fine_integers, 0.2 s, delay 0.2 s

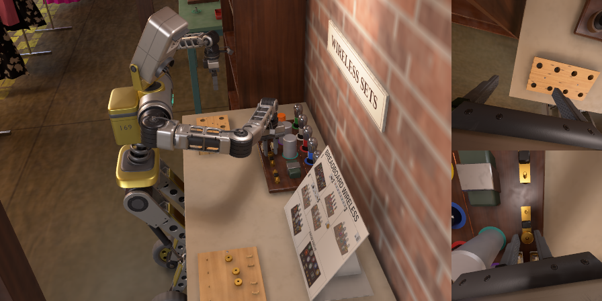R 479 -50 62, 0 -9 -100, -98 -19 2, 30. L 290 370 192, 0 0 -100, 0 -100 0, 110. Base. Camera 241 -1636 1216, 3 82 -58, 99 -9 -7
47892,-5037,6158,23727,-19501,828,3043,28999,36969,19158,31408,14,5,11000,0,0,0

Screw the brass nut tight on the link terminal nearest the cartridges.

47904,-4978,6127,29892,-6253,187,3043,28993,36970,19160,31404,9,13,11000,-15,3,2
